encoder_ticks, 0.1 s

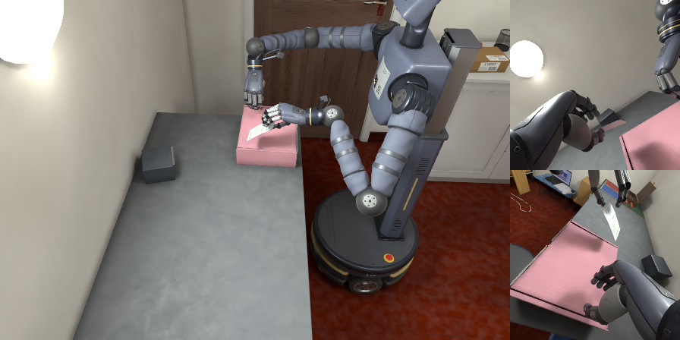R joints 72 30 -67 79 96 -80 -35, 556 -86 931, -14 -9 -99, 12 99 -11, 39, tips 15 20 124, 21 74 125, 4 74 125, -13 75 122, -28 77 109. L joints 23 41 -37 141 -10 -70 55, 513 149 1010, 68 -10 -73, -73 5 -69, 25, tips 15 -29 123, 21 -68 125, 4 -70 125, -13 -68 122, -28 -70 109. Torso joints 663. Base. Camera 518 1270 1879, 3 -71 -70, -100 -5 1
2871,2387,1291,2946,3139,1135,1644,39,15,20,124,21,74,125,4,74,125,-13,75,122,-28,77,109,2307,2519,1627,3650,1939,1247,2678,25,15,-29,123,21,-68,125,4,-70,125,-13,-68,122,-28,-70,109,663,0,0,2048

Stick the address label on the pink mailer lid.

2870,2407,1296,2953,3146,1124,1637,39,15,21,124,21,74,125,4,74,125,-13,75,122,-28,76,109,2325,2477,1592,3640,1905,1218,2676,33,15,-21,125,21,-70,125,4,-70,126,-13,-69,122,-28,-71,109,664,0,0,2048
